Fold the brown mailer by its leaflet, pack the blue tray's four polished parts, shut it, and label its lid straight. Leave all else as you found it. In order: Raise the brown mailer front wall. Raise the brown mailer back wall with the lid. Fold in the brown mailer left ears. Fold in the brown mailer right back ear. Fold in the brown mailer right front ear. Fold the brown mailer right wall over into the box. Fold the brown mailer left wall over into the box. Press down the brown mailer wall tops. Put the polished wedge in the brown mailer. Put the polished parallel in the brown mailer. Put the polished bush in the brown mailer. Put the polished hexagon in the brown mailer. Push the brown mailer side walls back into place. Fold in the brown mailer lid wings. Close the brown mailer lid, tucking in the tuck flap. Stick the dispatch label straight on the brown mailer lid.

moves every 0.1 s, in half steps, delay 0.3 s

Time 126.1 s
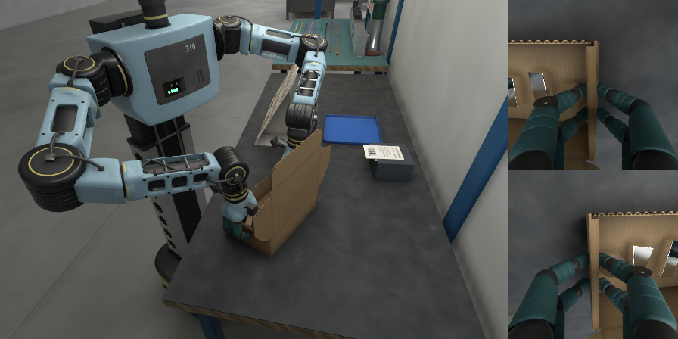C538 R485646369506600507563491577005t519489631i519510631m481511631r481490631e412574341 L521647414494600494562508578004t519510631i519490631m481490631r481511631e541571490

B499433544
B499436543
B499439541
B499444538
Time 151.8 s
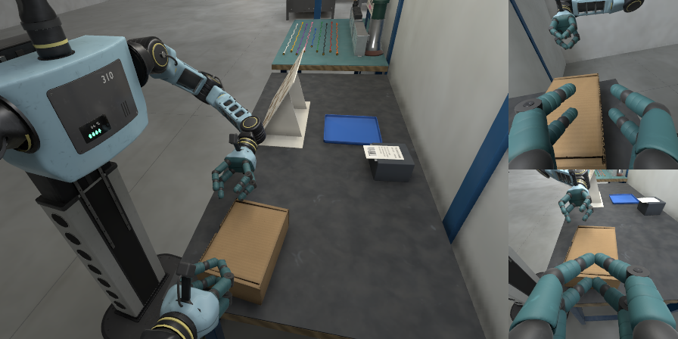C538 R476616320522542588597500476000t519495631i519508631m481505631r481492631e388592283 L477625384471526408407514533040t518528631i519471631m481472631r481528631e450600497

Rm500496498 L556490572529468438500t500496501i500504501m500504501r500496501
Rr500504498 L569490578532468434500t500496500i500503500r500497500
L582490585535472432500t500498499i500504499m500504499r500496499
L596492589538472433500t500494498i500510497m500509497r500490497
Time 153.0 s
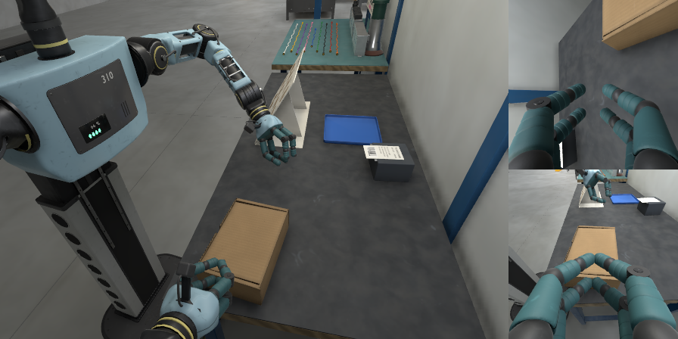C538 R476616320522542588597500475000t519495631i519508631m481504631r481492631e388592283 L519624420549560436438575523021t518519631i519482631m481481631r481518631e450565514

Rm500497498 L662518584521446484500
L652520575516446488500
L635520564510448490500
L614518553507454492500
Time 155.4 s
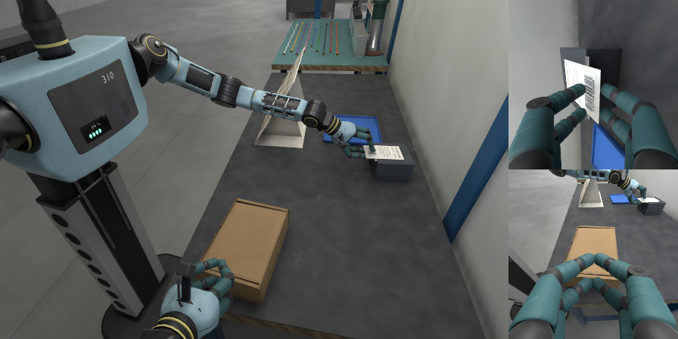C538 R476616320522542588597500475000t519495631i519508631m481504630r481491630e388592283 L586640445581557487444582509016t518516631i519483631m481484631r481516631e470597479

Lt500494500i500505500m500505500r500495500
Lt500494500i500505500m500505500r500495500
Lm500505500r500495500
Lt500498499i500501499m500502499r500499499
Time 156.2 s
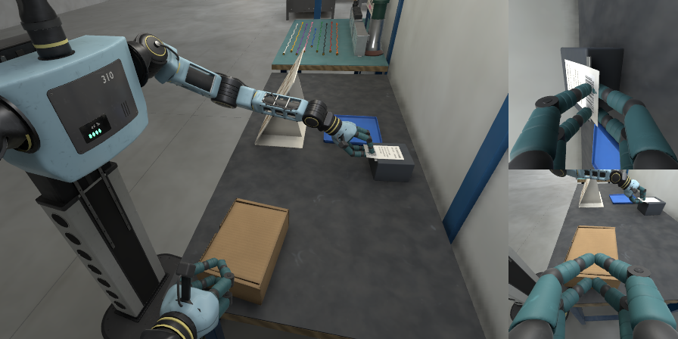C538 R476616320522542588597500476000t519495631i519508631m481504630r481491630e388592283 L587640445581557487444582509000t518506632i519490631m481491632r481508631e470597479

L468440504499500498500e487486542
L468416504498500492500t500484491r500477485
L468406504498500488500t500485491i500529481
L472410504497500486500m500529480
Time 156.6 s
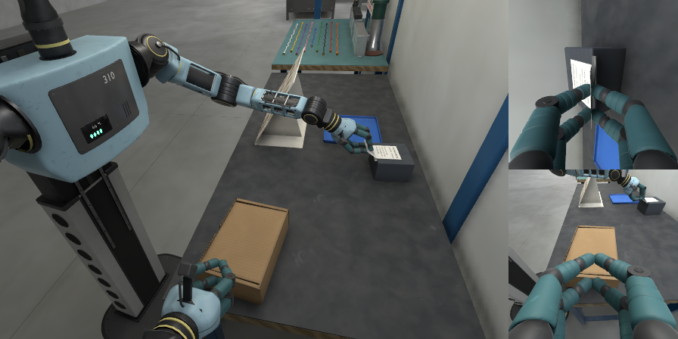C538 R477616320522542588597500476000t519495631i519508631m481504630r481491630e388592283 L585636446581557487444582509000t518502629i519492630m481493631r481503629e469597481

L477428504498500488500
L485452502
hold
L496488500
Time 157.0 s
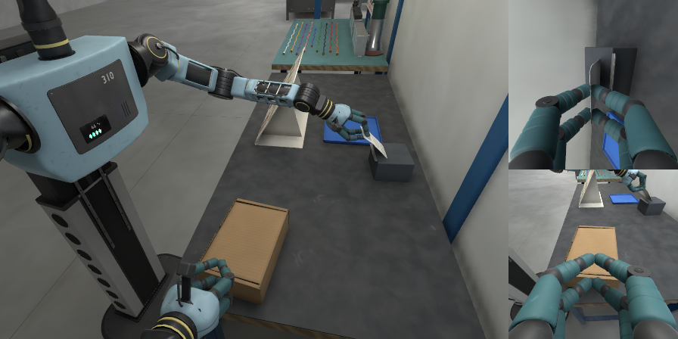C538 R476616320522542588597500476000t519495631i519508631m481504630r481491630e388592283 L580622446584552487448585508000t518503629i519492630m481493630r481503629e466594489

hold
hold
hold
R500500504 L475490473502510512500t500488494i500524486m500524485r500482490
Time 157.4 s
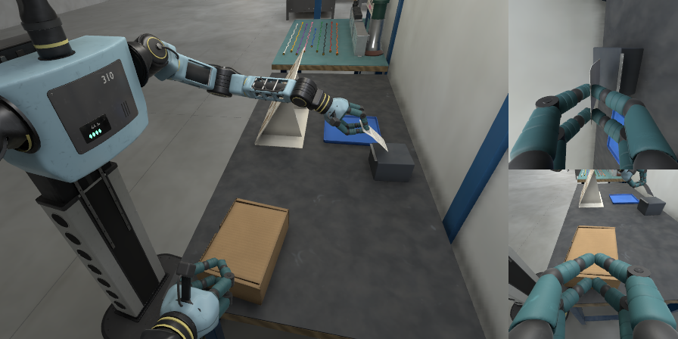C538 R476616320522542588597500476000t519495631i519508631m481504630r481491630e388592283 L579618447586550487450587508000t518503629i519492630m481493630r481503629e465593491

R504500511498498501500 L453482444506520527500t500491496i500520489m500521488r500486493
R509502516 L426474413511532540500t500493497i500518491m500518490r500489495
R511504519497496499500 L407472392516538549500t500494497i500516492m500516491r500490495
R513504523496496500500 L391470375519542551500t500494498i500514493m500515492r500492496
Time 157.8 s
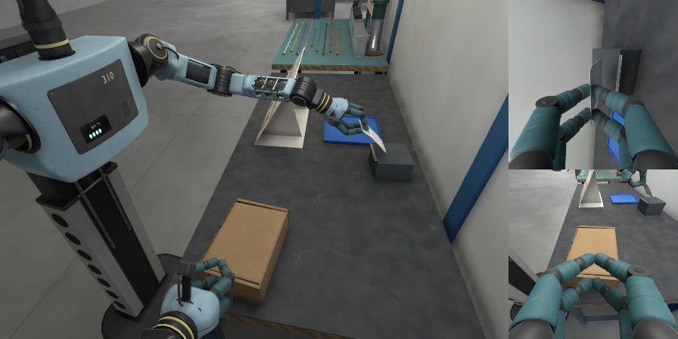C538 R477616320522542588597500476000t519495631i519508631m481504630r481491630e388592283 L578618445584552485448585509000t518503629i519492630m481493630r481503629e465593491

R515504526496496500500 L377470363522542552500t500495498i500513493m500514493
R516504528496496500500 L365472353522540547500m500513493r500493497
R518506529496496500500 L356476349523538542500t500495498i500512494r500493497
R518506529494496501500 L347482350523534528500m500512494r500494497e540502420
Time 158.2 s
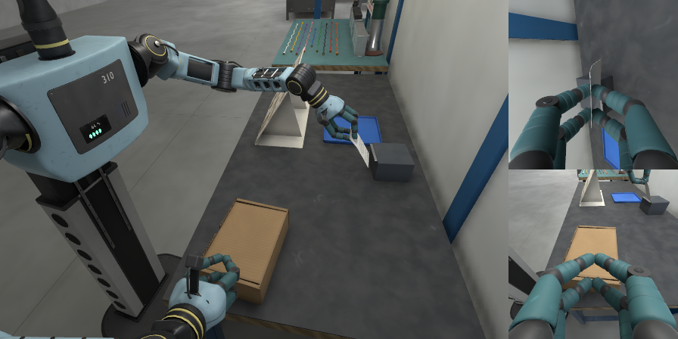C538 R479617323520544588597500478000t519495631i519508631m481504630r481491630e391593284 L564614428565572477433569526000t518504630i519492630m481493630r481504630e469589490

R517506530494496501500i500497498 L341486351521530518500t500496498e533508420
R517506530494496501500 L336494356514522504500e520518422
R517506530494496501500 L336500363507516492500r500494498
R516506528492496502500 L335508370495508480500i500511494
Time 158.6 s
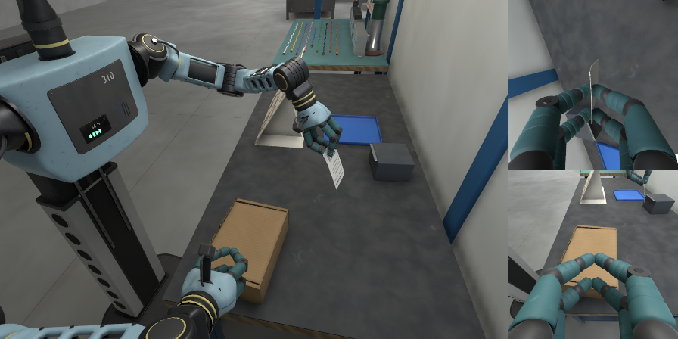C538 R482618327518546587598500480000t519495631i519508631m481505630r481491630e395594286 L542611405545586476428551547000t518504630i519492630m481493630r481505630e476589480

R516506528491496500500 L337514381488502470500
R515506526491496500500 L343520391479494466500m500511494
R512506525491496500500 L349522403472488463500
R512504521491496500500 L361526415466480464500
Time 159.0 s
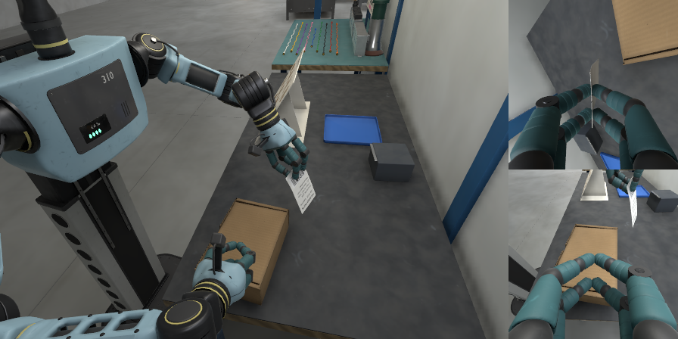C538 R485619332515549586598501482000t519495631i519508630m481504630r481491630e399595287 L517612384547585476435552555000t518504630i519492630m481493630r481505630e478592468

R511504519 L372526427464476465500e456554426
R509504516494496501500 L388524439465474469500e454548427
R508502514496498500500 L405522450467474475500e456540433
R504502511496498500500 L434514468475480484500
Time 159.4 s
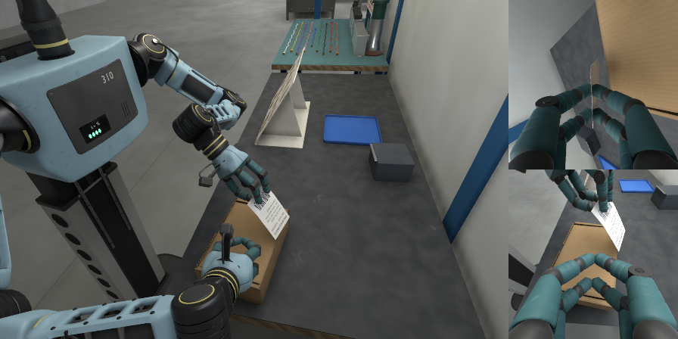C538 R487621335513553584599500485000t519495631i519508630m481504630r481491630e403595289 L494616368565570470443571542000t518504630i519492630m481494630r481506630e473602457

Ri500496499 L463508484
L484502495
hold
R499498503
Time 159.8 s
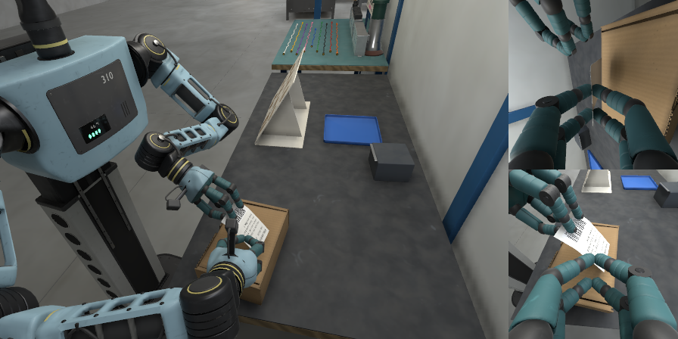C538 R488621337512555582599500486000t519495631i519508630m481504630r481491630e405595290 L481619360577556469449583522000t518504630i519492630m481494630r481506630e466608446

hold
hold
hold
hold
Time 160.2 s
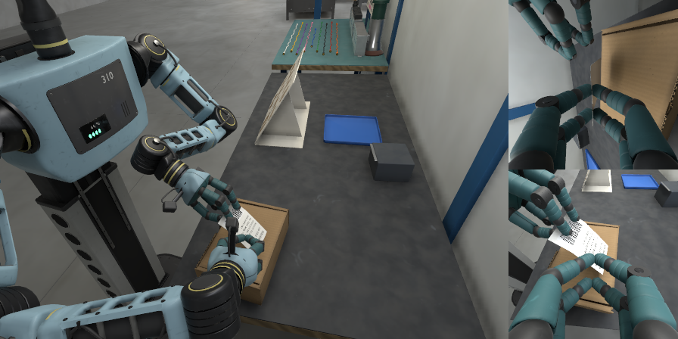C538 R488621337511556582599500486000t519495631i519508631m481504630r481491630e405595290 L480619360578555469449584520000t518504630i519492630m481494630r481506630e465609445

L500500504
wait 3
R506506519 L498514501502496503500
R515516540e519504513 L497532499503492510500
R527530565 L492550502506492519500
R532542578 L485560506509494525500
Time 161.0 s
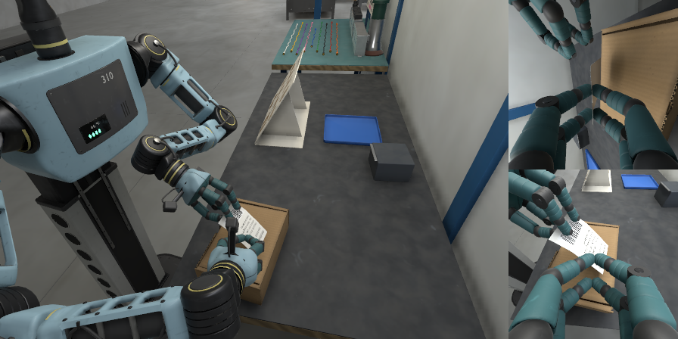C538 R488621337511556582599500486000t519495631i519508631m481504630r481491630e405595290 L480619360578555469449584520000t518504630i519492630m481494630r481506630e465609445

R526552568 L482560508510498526500
R516556549 L482554508509500525500
R507556524499500498500 L485538506505500518500
R500550512
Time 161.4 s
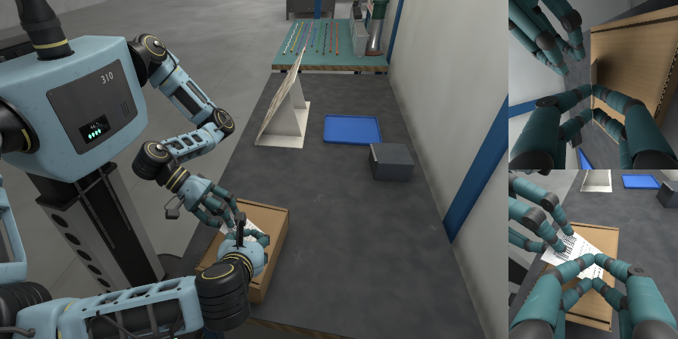C538 R492625344511556582599500486000t519495631i519508631m481505630r481491630e409596293 L479626360574562473442579521000t518504630i519492630m481494630r481506630e463611445

R498536505 Lt500496499m500510495r500493497
hold
hold
L499500503
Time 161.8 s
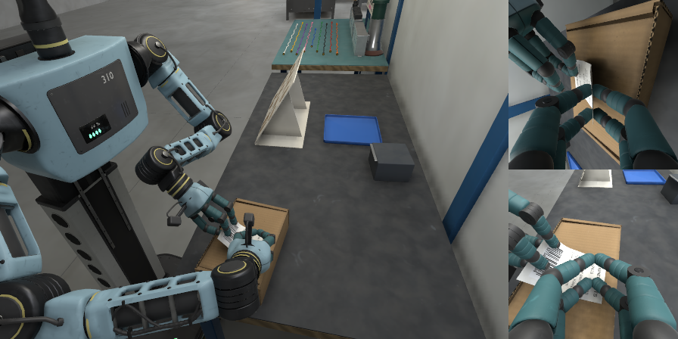C538 R494634350511556582599500487000t519495631i519508631m481505630r481491630e411599297 L477633361567570476434571524000t518504630i519492630m481494630r481506630e460613445

R498510501r500503499
Rm500498499
hold
hold
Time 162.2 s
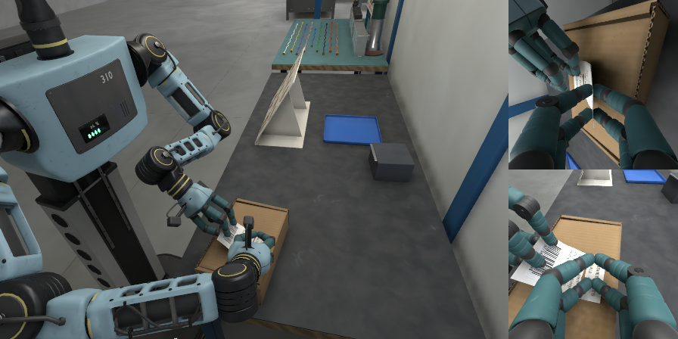C538 R494635350512555582599499487000t519495631i519508631m481504630r481491630e411600298 L476633361567571476434571524000t518505631i519493630m481494630r481506630e460613445

L503498501t500498499i500505498m500505498r500496499
L504498500t499500500i500499500m500499500r500499500
L508496498t500502500i500498500m500498500r500502500
L511496499t500504500i500496500m500496500r500505500
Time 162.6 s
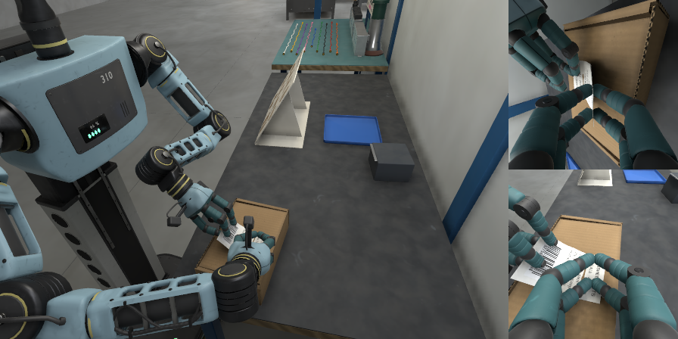C538 R494635350511555582599499487000t519495631i519508631m481504629r481491630e412600298 L476633361567571476434571524000t518505631i519493630m481494630r481506630e460613445

L512494498t500513500i500489500m500490500r500512500e511492496
Rr500502499 L514494497t500525500i500477501m500478501r500527500
L514492497t500532498i500477501m500477500r500533498
L512492498t501529497i500484501m500483500r500530497
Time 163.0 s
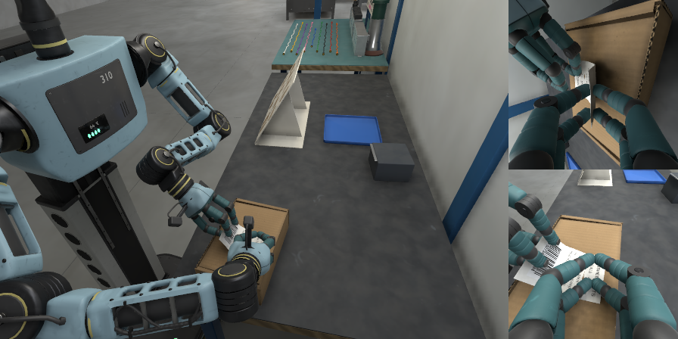C538 R494635350511555582599499487000t519495631i519508631m481504629r481491630e412600298 L477633361567571476433571524000t518507631i519491630m481491630r481507630e460613445

L508492498t501520497i500492500r500522497
Rm500499500
L497494502t500497501i500505499m500506499r500496501
Rt500504497i500492496m500495497r500507497 L490496503t500487502i500511499m500512499r500484502
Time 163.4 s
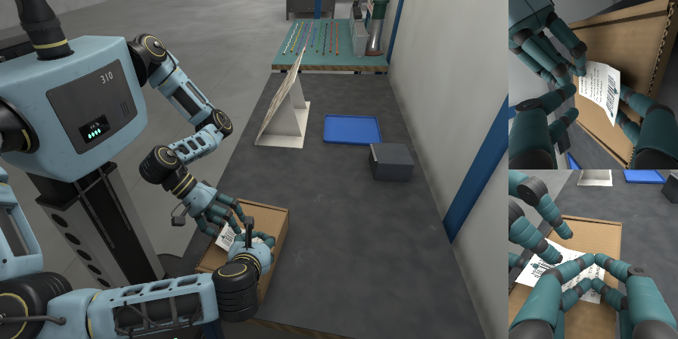C538 R494635350511555582599499487000t519495631i519508631m481504629r481491630e412600298 L480632360567571476433571523052t518538630i519469631m481470631r481537630e462612445

Rt500502499i500495498m500498499r500504499 L482494505t500484502i500514498m500514498r500479501
Rt500501499i500497498m500499499r500503499 L477494508
Rm500499500 L467490511t500492499i500508498m500508498r500489499
L460486515t500495500i500505500m500505500
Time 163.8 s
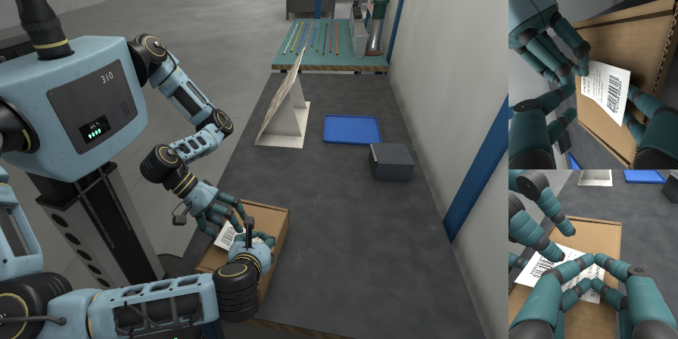C538 R494635350511555582599499487000t519495630i519508631m481504629r481491630e412600298 L480631360567570476434571523054t519541630i519471631m481472630r481541630e462612444

Ri500497499 L463486512i500502500r500497500
Rm500499500r500506499 Li500501501m500501501
Rm500498500r500509498 L482492505t500498499m500501501r500499501
hold
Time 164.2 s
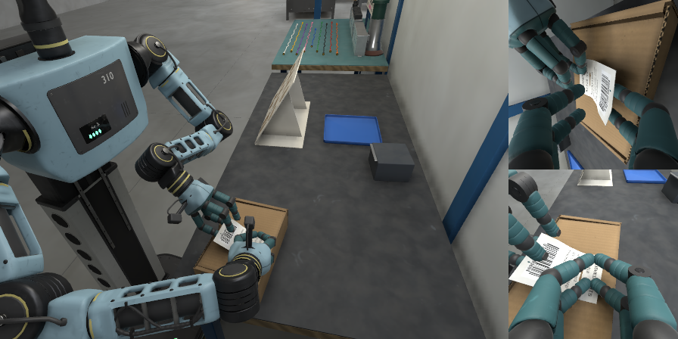C538 R494635350511555583599500487000t519495630i519508630m481503629r481488630e412600298 L477630361567570477434571523028t519527631i519483629m481483629r481525630e461612444

Rm500498500r500507499 Li500500501m500500501r500500501
Lt500504500i500489501m500488501r500505501
Rt500503500m500497500r500506499 Lt500510501i500483501m500482501r500511501
Rm500497499
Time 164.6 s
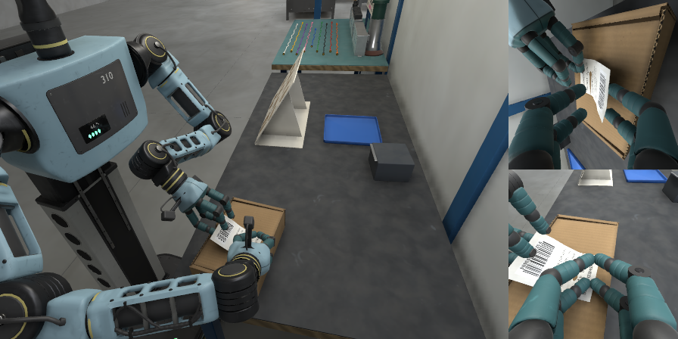C538 R493635350511555583599500487000t519495630i519508630m481503629r481489630e412600298 L474629362567570476434571523025t519524631i519483630m481484630r481523630e461613444

Rt500502500 L503502501i500490500r500507500
Rt500502499m500497499 L503502501
hold
L503502501
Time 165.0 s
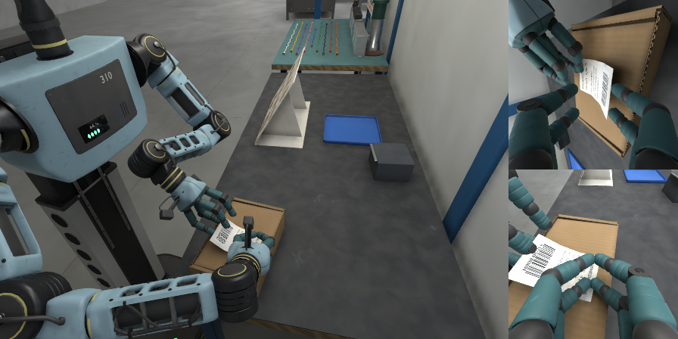C538 R493635350511555582599500487000t519495631i519508630m481503630r481489631e412600298 L473629362567571476434571524045t519532631i519471631m481470631r481531631e460613444

hold
hold
hold
L493500504
L485502506
